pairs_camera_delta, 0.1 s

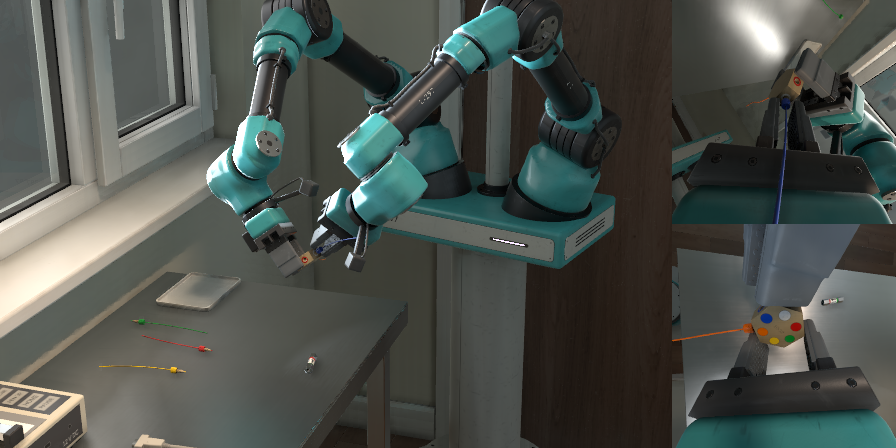R -71 71 1926, 54 84 -8, -19 2 -98, 45. L -20 30 1904, -61 48 63, -76 -56 -31, 14. Camera 1611, -2 -94 -34

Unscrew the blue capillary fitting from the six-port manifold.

R: position x=+0 y=+0 z=+0 grip=-10 | L: position x=+0 y=+0 z=+0 rotation rx=-1.7 ry=+1.3 rz=+1.8 grip=-13
